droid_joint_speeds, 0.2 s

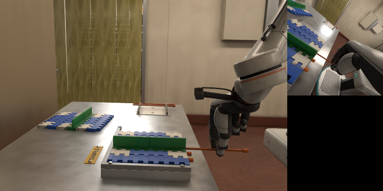R joints -46 21 110 -64 107 114, 427 187 39, 0 -18 -98, 1 -98 18, 3, tips 21 55 176, 30 79 175, 8 79 176, -14 57 94, -30 56 85. Torso joints 452. Base. Camera 612 892 315, 4 -98 -19, -100 -4 2

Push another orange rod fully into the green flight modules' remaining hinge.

[0.16, 0.20, -0.29, -0.11, 0.04, -0.19, 1.00, 0.000, 0.000, 0.000, 0.000, 0.000, 0.000, 0.000, 0.000, 0.000, 0.000, 0.000, 0.000, 0.000, 0.000, 0.000, 0.000, 0.000, 0.000, 0.00]
